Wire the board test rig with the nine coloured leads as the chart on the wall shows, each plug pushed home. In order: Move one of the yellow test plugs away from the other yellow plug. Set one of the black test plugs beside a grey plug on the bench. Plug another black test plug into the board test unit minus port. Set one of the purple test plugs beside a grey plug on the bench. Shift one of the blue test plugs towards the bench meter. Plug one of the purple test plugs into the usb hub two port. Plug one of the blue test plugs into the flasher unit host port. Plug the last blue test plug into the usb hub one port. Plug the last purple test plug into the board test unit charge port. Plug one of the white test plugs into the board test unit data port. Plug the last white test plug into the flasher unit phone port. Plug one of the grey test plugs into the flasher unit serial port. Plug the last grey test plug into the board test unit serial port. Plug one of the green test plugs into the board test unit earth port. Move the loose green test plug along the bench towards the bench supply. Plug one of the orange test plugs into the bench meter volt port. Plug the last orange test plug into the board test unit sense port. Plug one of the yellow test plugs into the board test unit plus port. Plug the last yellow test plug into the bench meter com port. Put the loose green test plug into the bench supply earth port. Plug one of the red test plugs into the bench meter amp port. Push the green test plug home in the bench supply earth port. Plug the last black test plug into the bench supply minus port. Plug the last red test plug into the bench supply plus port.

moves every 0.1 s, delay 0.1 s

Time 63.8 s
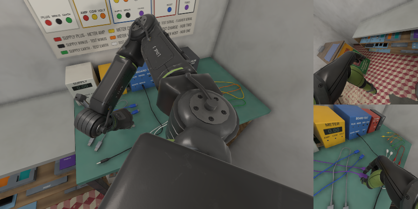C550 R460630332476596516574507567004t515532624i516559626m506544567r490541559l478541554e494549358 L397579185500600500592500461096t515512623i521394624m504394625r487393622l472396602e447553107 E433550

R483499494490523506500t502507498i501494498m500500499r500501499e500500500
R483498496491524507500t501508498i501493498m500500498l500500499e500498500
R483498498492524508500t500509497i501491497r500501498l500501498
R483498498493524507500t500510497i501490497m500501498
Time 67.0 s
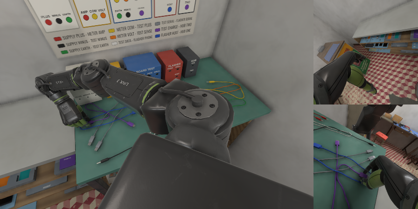C550 R422641342525596513546500411005t516532624i516560625m507544566r490542558l478541553e461570335 L397579185500600500592500461096t515512623i521394624m504394625r487393622l472396602e447553108 E433550

hold
Ri500503500
Ri499503501
R502499501t500497501i499504501
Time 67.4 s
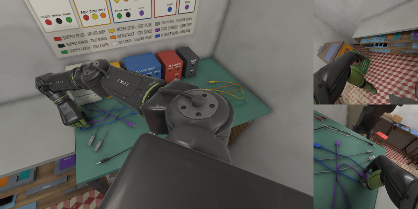C550 R422641342525596513546500411007t516531624i516562625m507544566r490541558l478540553e461570335 L397579185500600500592500461096t515512623i521394624m504394625r487393622l472396602e448553107 E433550

R502494501
R502486500t500499501
R506473503m500500502r500500502l500500502
R513464506500501500500t499501500i500499500m500499505l500499504
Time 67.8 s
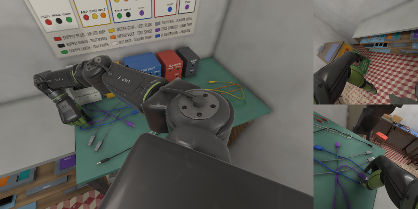C550 R422637342525596513546500411012t516528625i515566626m507544566r490541558l478540553e462568336 L398579185500600500592500461096t515512623i521394624m504394625r487393622l472396602e448553107 E433550

R529471515500502500500l500499503e531476531
R545485525500503499500m499500505r500500502
R552493530500503499500m499500502l501500502
R553494530499503499500m500500502r500500502
